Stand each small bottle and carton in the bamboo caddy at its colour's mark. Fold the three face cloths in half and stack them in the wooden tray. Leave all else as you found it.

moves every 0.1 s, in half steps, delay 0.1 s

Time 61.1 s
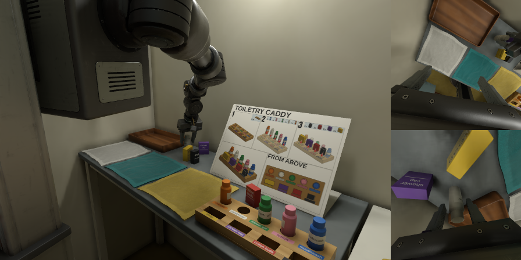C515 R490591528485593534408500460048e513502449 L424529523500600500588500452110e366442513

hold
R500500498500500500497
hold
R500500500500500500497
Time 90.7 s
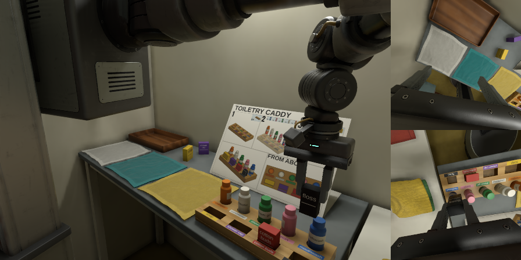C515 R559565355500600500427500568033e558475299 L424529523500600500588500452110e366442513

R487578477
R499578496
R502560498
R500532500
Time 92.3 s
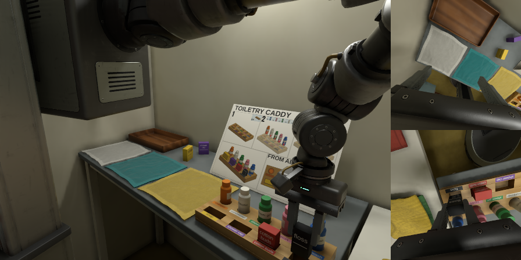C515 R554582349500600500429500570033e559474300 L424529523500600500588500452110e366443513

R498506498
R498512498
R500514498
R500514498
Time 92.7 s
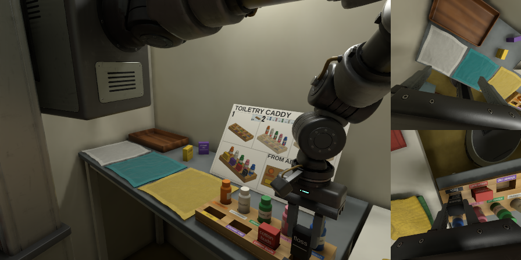C515 R554584348500600500429500570033e560474301 L424529523500600500588500452110e366443513

hold
hold
hold
hold
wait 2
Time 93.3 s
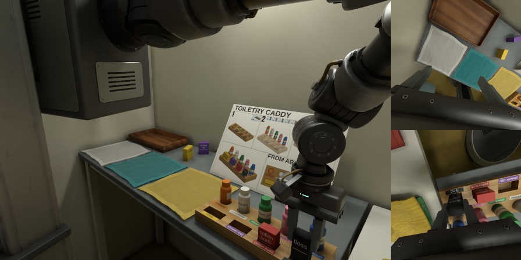C515 R554585348500600500429500570033e560474302 L424529523500600500588500452110e366443513

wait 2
R498504500
R498510498
R498516498
R500518500
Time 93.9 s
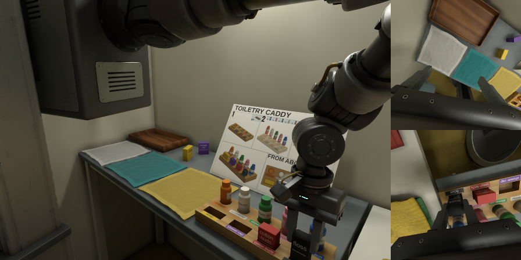C515 R554586348500600500429500570033e561475302 L424529523500600500588500452110e366443513

R500520500
R500520500
R500518500
R500512500
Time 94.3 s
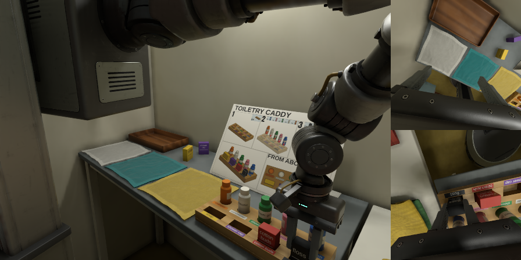C515 R554591348500600500429500570033e563476304 L424529523500600500588500452110e366443513

R500506500
hold
hold
R498500500500500500512
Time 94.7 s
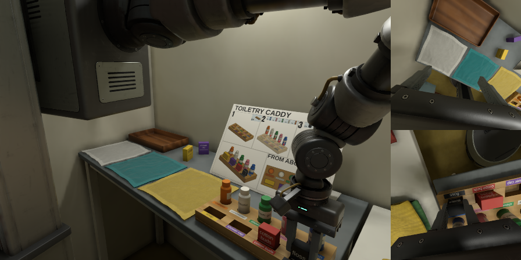C515 R554592348500600500429500570033e564476306 L424529523500600500588500452110e366443513

hold
R500500500
hold
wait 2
R500484500
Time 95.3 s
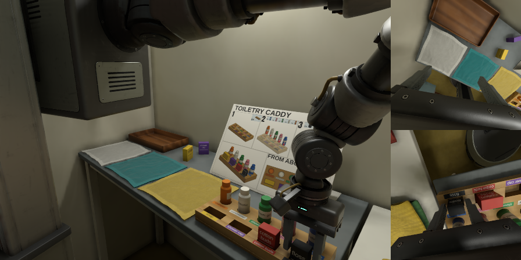C515 R554592348500600500429500570045e564476306 L424529523500600500588500452110e366443513

R500464500
R498442500e471486463
R498428502e468484462
R504420509e474482472
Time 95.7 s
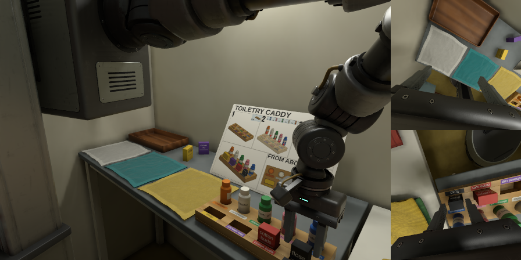C515 R554586348500600500429500570045e560474302 L424529523500600500588500452110e366443513

R510424521500496500500e492488492
R522448548498490500500e519502523
R534474575498484500500e550522558
R541494589500480502500
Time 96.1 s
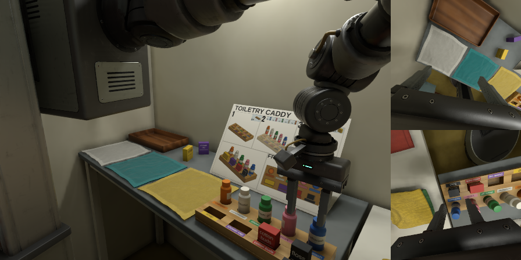C515 R556571352501600500427500568045e558472299 L424528523500600500588500452110e366442513

R543498594500480500500
R541500591500480500500
R535498592500480500500
R520498593500478500500
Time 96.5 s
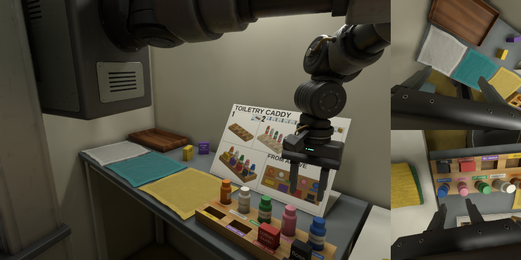C515 R564570370500600500418500558045e570477315 L424529523500600500588500452110e366443513

R500500592502476498500
R474502590504474499500
R451502581504474499500
R435502578504474499500
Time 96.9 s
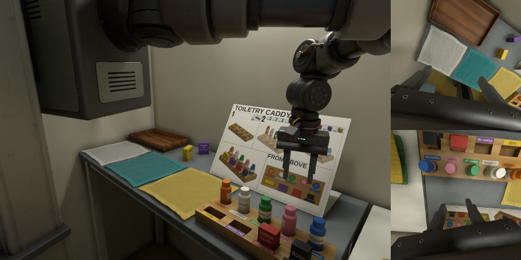C515 R565570389500600501410499543045e577481333 L424529523500600500588500452110e366443513

R431502577506474499500
R433504577506474499500e514508602
R435504578506474499500e510492611
R438502576504474499500e505486616
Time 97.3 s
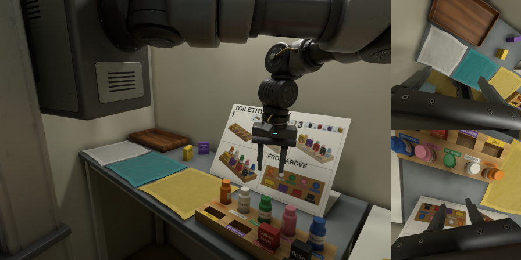C515 R552571404500600505403499526045e581485352 L424529523500600500588500452110e366443513

R436502576504474499500e497496614
R433502577504474499500e490490619
R434502575506474501500e481492611
R436502576506474501500e474496607
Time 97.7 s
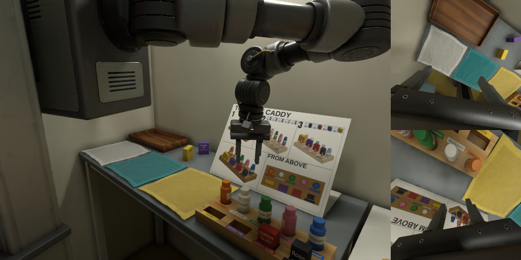C515 R539572420500600508400499508045e581483376 L424529523500600500588500452110e366442513

R434504575504474499500
R433502577504474499500
R433502579506476499500
R437502578508480502500
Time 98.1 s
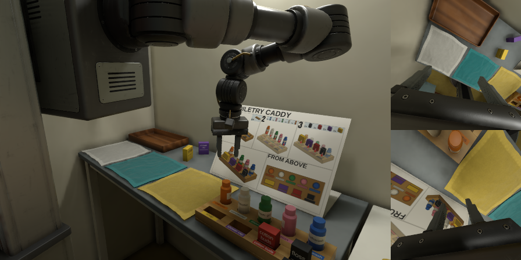C515 R526572435499599511401500490045e575483398 L424529523500600500588500452110e366443513

R441502581508482502500
R450502585510492500500
R455504592514500501500e460508561
R458504595518506502500e464508551
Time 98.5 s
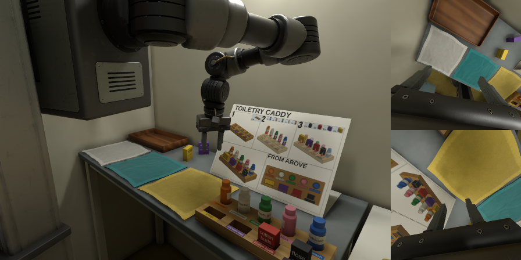C515 R514573452497599515402500478045e567485413 L424529523500600500588500452110e366443513

R459504593518506504500
R459502593516508504500
R461502594516508504500e458526542
R462502594516508502500
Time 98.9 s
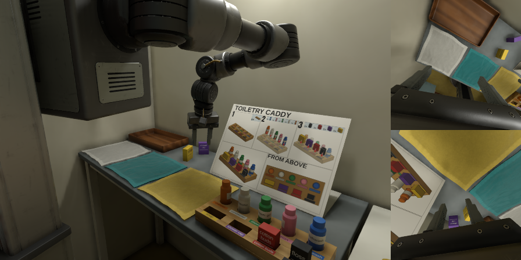C515 R506574471496596526402500483045e559488423 L424529523500600500588500452110e366443513

R461504594518508502500
R464504598518508502500
R473508594516508504500
R503516589510508502500
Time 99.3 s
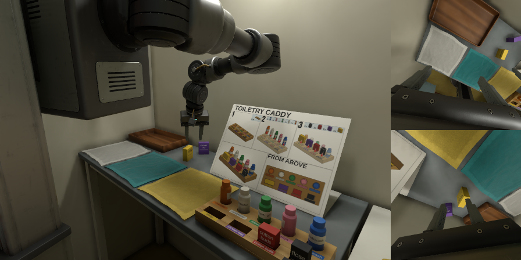C515 R498575490496593537401500488045e549492431 L424529523500600500588500452110e366443513

R533526581506508501500
R557532574504508499500e486514507
R565534566502508498500e483510511
R558528554502506500500
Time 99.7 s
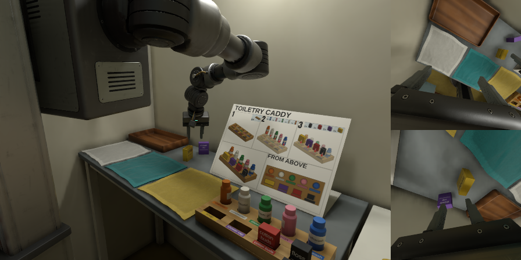C515 R502579507497591542400500493045e544496435 L424529523500600500588500452110e366443513

R541520538500504500500
R524510520
hold
hold
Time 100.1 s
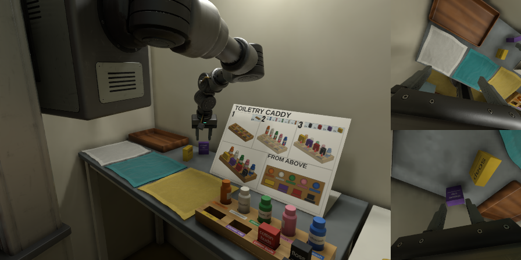C515 R511583516499591542400500497045e541498437 L424529523500600500588500452110e366443513

R500500498
hold
hold
R500502500500502500519
R500504502
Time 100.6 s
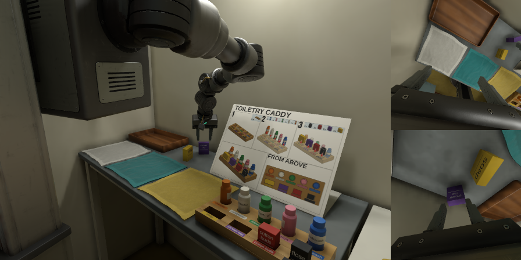C515 R511584516499591542400500497045e541498437 L424529523500600500588500452110e366443513

R500506502500502500500
R499510504
R499514506
R500516508
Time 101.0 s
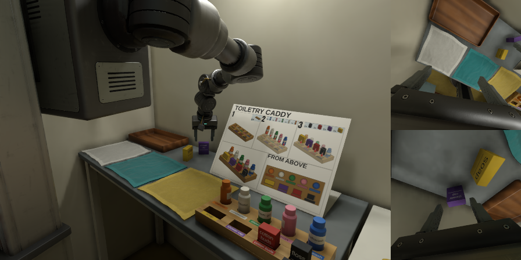C515 R511585516499591542400500498064e540499437 L424529523500600500588500452110e366443513

R500520510
R502524511
R499526512
R499526512
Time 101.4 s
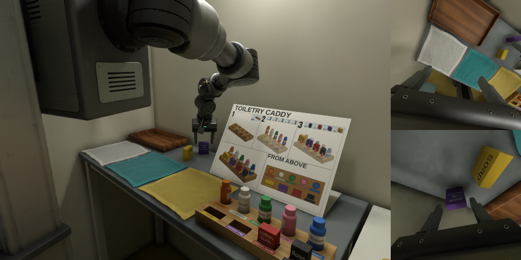C515 R511589518499591542400500498064e537502438 L424529523500600500588500452110e366443513

R500522510
R501518506
hold
hold
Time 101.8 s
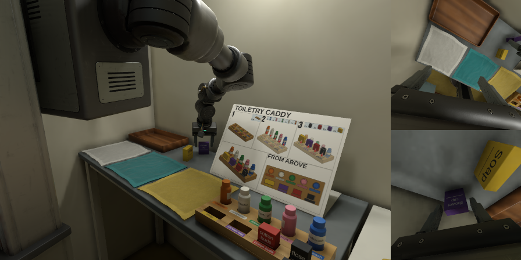C515 R511594520499591542400500498064e534505439 L424529523500600500588500452110e366443513

hold
hold
R500500502
R500500502500500500497
hold
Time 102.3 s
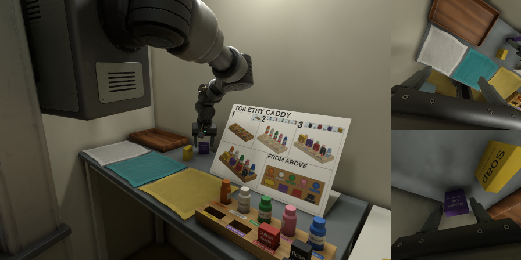C515 R511594520499591542400500498064e533505439 L424529523500600500588500452110e366443513

R500500498500500500496
R500500498502500500497
hold
R500498500500500500497
